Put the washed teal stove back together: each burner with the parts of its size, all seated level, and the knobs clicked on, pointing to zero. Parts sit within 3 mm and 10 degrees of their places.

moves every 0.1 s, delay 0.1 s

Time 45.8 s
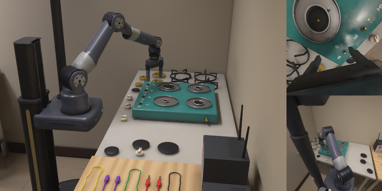C523 R516681746500600500425500434093e460581696

B500536500
B500548500
B500556500
B500558500
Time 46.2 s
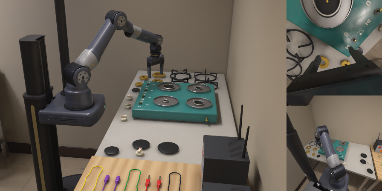C523 R519681762500600500425500434093e463581710

B500556500
B500548500
B500538500
B500525500
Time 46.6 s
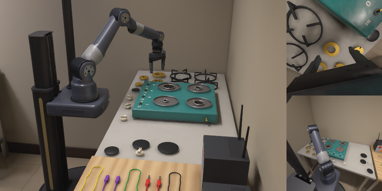C523 R522681786500600500425500434093e466581733

R499499498 B500511500
hold
hold
hold
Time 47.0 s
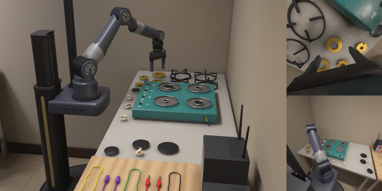C523 R523680789500600500425500434093e467581740

hold
hold
hold
R499506499
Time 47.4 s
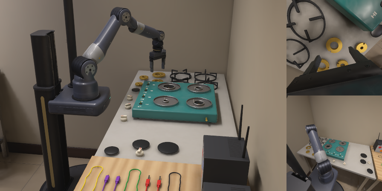C523 R523681790500600500425500434093e467581740

R499514499
R500525499
R500531499
R500528499
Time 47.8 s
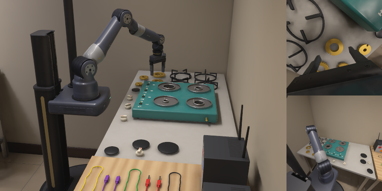C523 R523689789500600500425500434093e469584741

R500518499
R499508499
R499502499
hold
